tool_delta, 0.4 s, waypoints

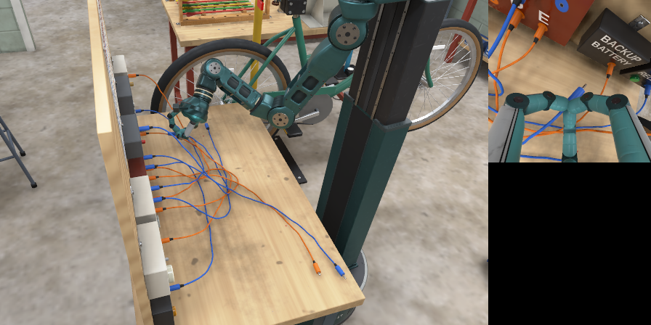R -186 825 1068, -56 83 -6, -21 -7 98, 1, tips 0 -10 137, 5 3 135, -9 5 138. Base. Camera 938, 3 66 75, 100 -5 0

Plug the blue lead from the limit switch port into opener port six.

R532463496522515479499t500509494i493496495m511493491
